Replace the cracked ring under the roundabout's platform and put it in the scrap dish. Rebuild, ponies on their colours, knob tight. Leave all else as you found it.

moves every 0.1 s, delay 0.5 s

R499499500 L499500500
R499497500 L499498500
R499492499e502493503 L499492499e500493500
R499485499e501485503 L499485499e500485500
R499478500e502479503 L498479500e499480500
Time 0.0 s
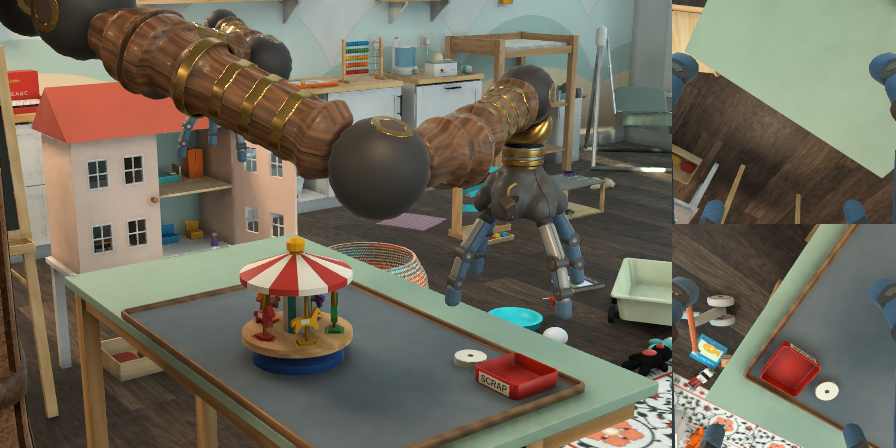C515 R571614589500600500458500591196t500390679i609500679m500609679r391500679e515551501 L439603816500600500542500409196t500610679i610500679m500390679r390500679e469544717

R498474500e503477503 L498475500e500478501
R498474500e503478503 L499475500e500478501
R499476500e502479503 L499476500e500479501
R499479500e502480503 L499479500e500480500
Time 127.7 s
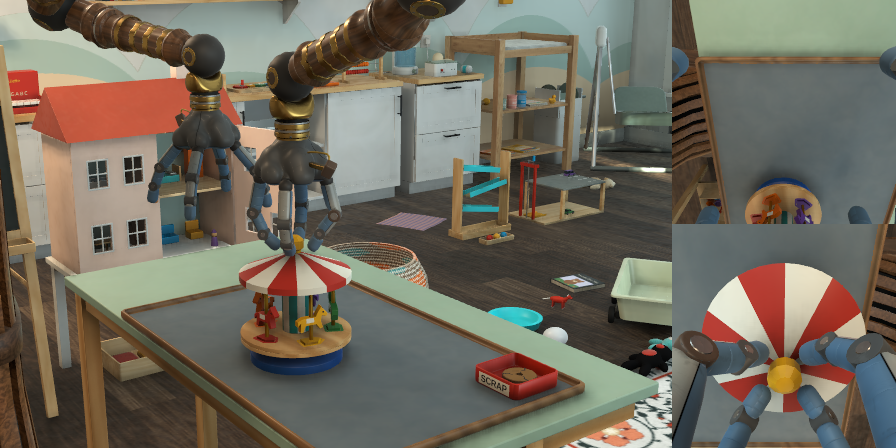C515 R486614650500600500400500498046t500468678i532500678m500532679r468500679e535499570 L441611715500600500518500598196t500617675i617500675m500383675r383500675e356518769

Ri503499501m500503501r502500501
Rt500504500r503500500
Rt500504498i492500497m500492497r507500497
Rt500509495i483500493m500483493r514500493
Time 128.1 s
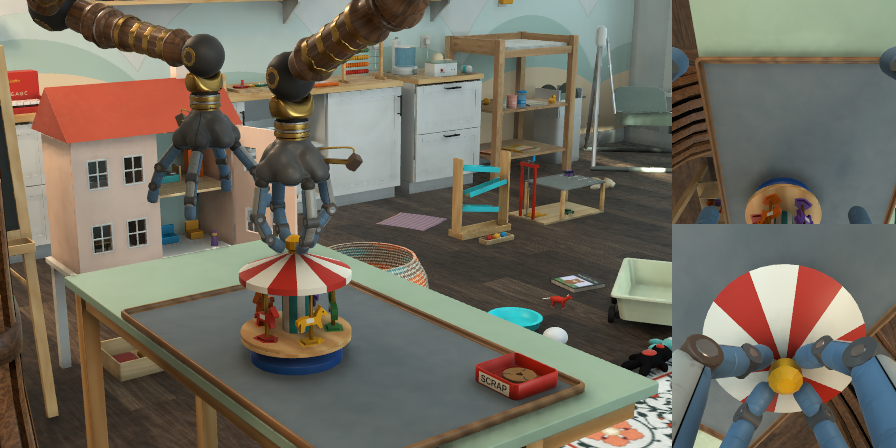C515 R486614650500600499413500451033t500473677i526501677m500526677r475500677e535492574 L441611715500600500518500598196t500617675i617500675m500383675r383500675e356518769

Rt500509495i483500493m500483493r515500492
Rt500507496i487500494m501487494r512500493
R499499498500502500500t500507496i486500493m501486493r513500493
R499499498500517500500t500508496e500505496
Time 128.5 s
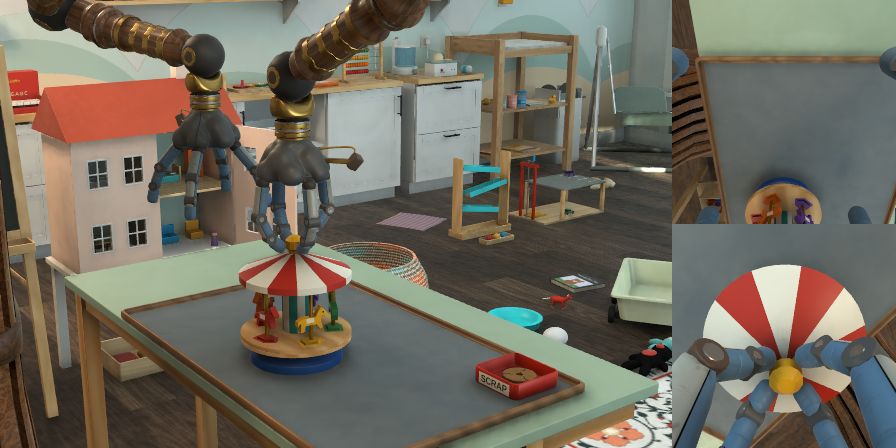C515 R486614650500600499413500451030t500477678i527500678m500526678r477500678e535492574 L441611715500600500518500598196t500617675i617500675m500383675r383500675e356518769

R500499499501537500500i485501493
R500499499501548500500t500510495i484502492m500485492r514500492
R499499498500550500500t500511494i482502490m499483491r516499491e497525486
R499499499500549499500t500512494i480502490m499481490r518499490
R499499499500549499500
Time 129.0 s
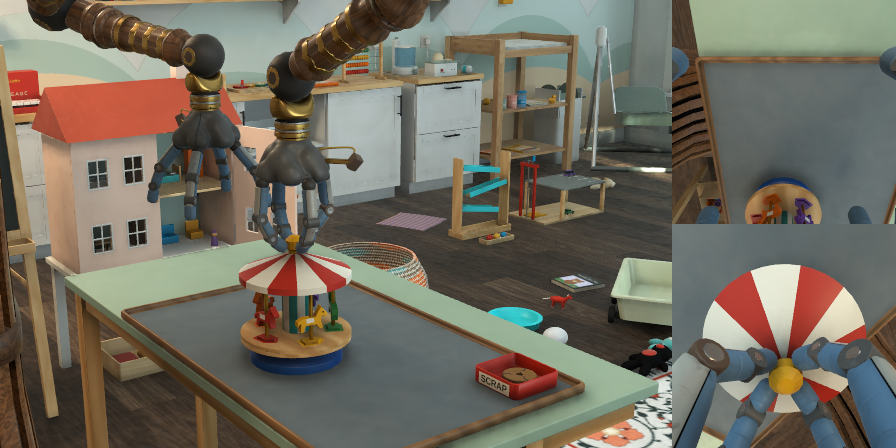C515 R486614650500600499410500456027t500477678i525499678m500523678r479500678e535494573 L441611715500600500518500598196t500617675i617500675m500383675r383500675e355518769

R499499499500550500500t500512493i480502490e494527486
R499499499500551500500
R499499499500552499500
R498499499500552499500e489531487
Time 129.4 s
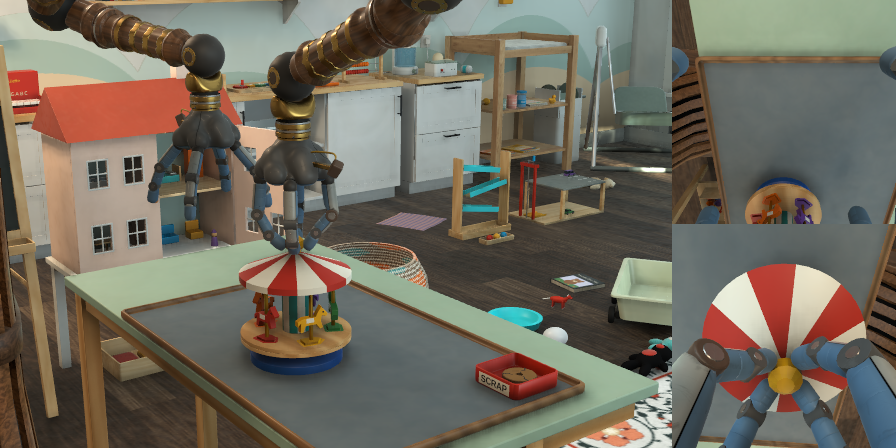C515 R487614650500600500403500525026t500477678i524498678m500523678r479500677e534504566 L441611715500600500518500598196t500617675i617500675m500383675r383500675e355518769

R498499499501552500500
R498499499501552500500e486531488
R499499499500552499500i481503490m498483491r519498490
R498499500500552499500
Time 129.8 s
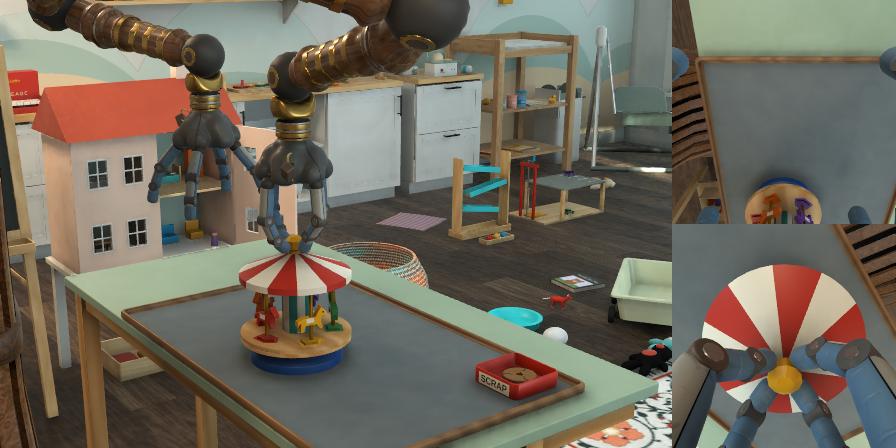C515 R487614650500600499448501586026t500477678i524498678m500522677r479500677e531517560 L441611715500600500518500598196t500617675i617500675m500383675r383500675e355518769

R498499500500552500500e480533491
R499499500500552500500
R499500500500554499500
R499499500500555499500e472536495
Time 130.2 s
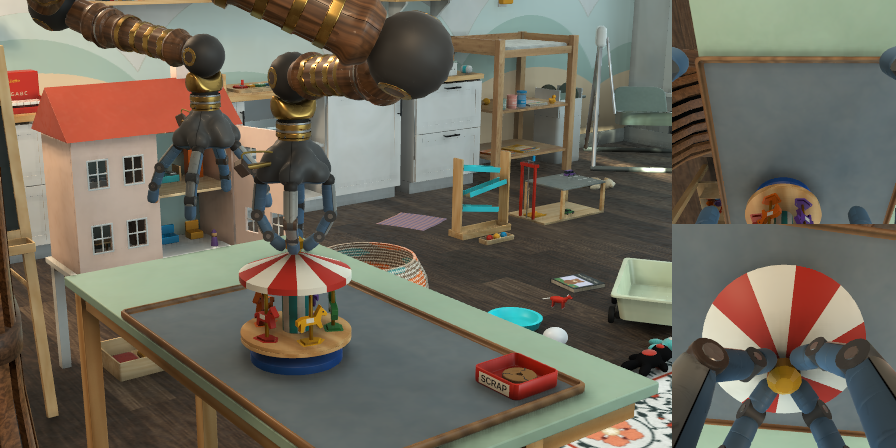C515 R487614650500600500526501597026t500477677i524498678m500522677r478500678e525531554 L441611715500600500518500598196t500617675i617500675m500383675r383500675e355518769

R499499500501554499500
R499500500500554499500i482501490m501482490r520499488e468535498
R499499500500555499500
R499499500500555499500e463533503
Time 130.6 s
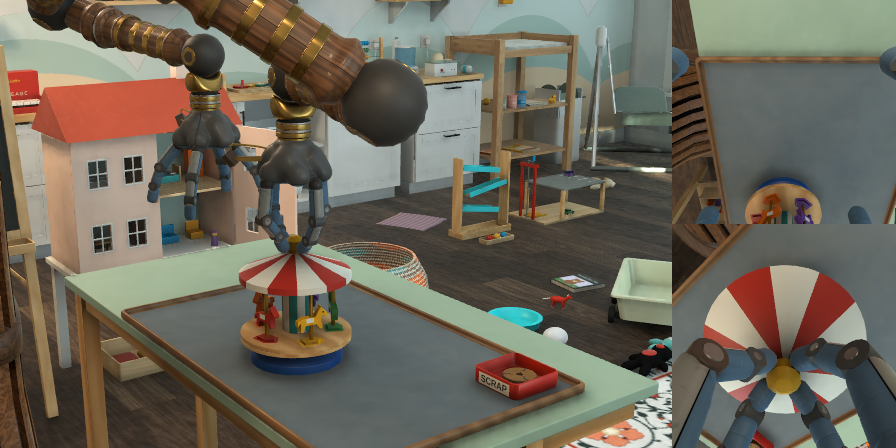C515 R486614650499600499587501548026t500477677i523499677m498522677r478498678e514547550 L441611715500600500518500598196t500617675i617500675m500383675r383500675e355518769

R499500500500554499500
R499500500500554499500e459530508
R499499500500553499500t499510495i485501492m500484492r518499490
R499499500500537499500t500504498i493500497m500493497r508499496e471518508
